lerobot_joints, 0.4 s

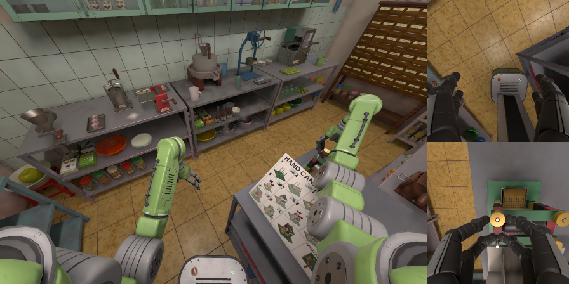R joints 35 57 7 55 76 -165 -169, 567 -540 175, 0 0 -100, -87 -50 0, 26, tips 18 -21 147, 18 21 147, -18 8 147, -18 -11 146. L joints -8 -34 89 60 115 154 -147, 435 148 88, 0 0 -100, 0 -100 0, 126, tips 18 74 147, 18 -74 147, -18 -74 147, -18 74 147. Torso joints 683. Base. Camera 114 -1 711, 69 1 -72, 1 -100 0
{"right_j1.pos": 35.2, "right_j2.pos": 56.7, "right_j3.pos": 6.8, "right_j4.pos": 55.0, "right_j5.pos": 75.7, "right_j6.pos": -165.5, "right_j7.pos": -169.4, "right_grip.pos": 20, "right_thumb_x.pos": 18.2, "right_thumb_y.pos": -21.2, "right_thumb_z.pos": 146.8, "right_index_x.pos": 18.4, "right_index_y.pos": 20.6, "right_index_z.pos": 146.7, "right_middle_x.pos": -18.4, "right_middle_y.pos": 7.5, "right_middle_z.pos": 146.7, "right_ring_x.pos": -18.4, "right_ring_y.pos": -10.6, "right_ring_z.pos": 146.4, "left_j1.pos": -7.8, "left_j2.pos": -34.1, "left_j3.pos": 89.1, "left_j4.pos": 60.1, "left_j5.pos": 114.7, "left_j6.pos": 154.1, "left_j7.pos": -147.4, "left_grip.pos": 100, "left_thumb_x.pos": 18.4, "left_thumb_y.pos": 74.0, "left_thumb_z.pos": 146.6, "left_index_x.pos": 18.4, "left_index_y.pos": -74.1, "left_index_z.pos": 146.5, "left_middle_x.pos": -18.4, "left_middle_y.pos": -74.1, "left_middle_z.pos": 146.5, "left_ring_x.pos": -18.4, "left_ring_y.pos": 74.1, "left_ring_z.pos": 146.5, "t1.pos": 683.4, "forward.pos": 0.0, "left.pos": 0.0, "turn_left.pos": 0.0}

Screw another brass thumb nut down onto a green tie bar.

{"right_j1.pos": 35.2, "right_j2.pos": 56.7, "right_j3.pos": 6.8, "right_j4.pos": 55.0, "right_j5.pos": 75.7, "right_j6.pos": -165.5, "right_j7.pos": -169.4, "right_grip.pos": 9, "right_thumb_x.pos": 18.2, "right_thumb_y.pos": -12.2, "right_thumb_z.pos": 143.9, "right_index_x.pos": 18.4, "right_index_y.pos": 9.6, "right_index_z.pos": 142.7, "right_middle_x.pos": -18.4, "right_middle_y.pos": -6.3, "right_middle_z.pos": 141.0, "right_ring_x.pos": -18.4, "right_ring_y.pos": 1.4, "right_ring_z.pos": 141.7, "left_j1.pos": -7.9, "left_j2.pos": -34.1, "left_j3.pos": 89.1, "left_j4.pos": 60.2, "left_j5.pos": 114.7, "left_j6.pos": 154.1, "left_j7.pos": -147.4, "left_grip.pos": 100, "left_thumb_x.pos": 18.4, "left_thumb_y.pos": 74.0, "left_thumb_z.pos": 146.6, "left_index_x.pos": 18.4, "left_index_y.pos": -74.1, "left_index_z.pos": 146.5, "left_middle_x.pos": -18.4, "left_middle_y.pos": -74.1, "left_middle_z.pos": 146.5, "left_ring_x.pos": -18.4, "left_ring_y.pos": 74.1, "left_ring_z.pos": 146.5, "t1.pos": 683.4, "forward.pos": 0.0, "left.pos": 0.0, "turn_left.pos": 0.0}
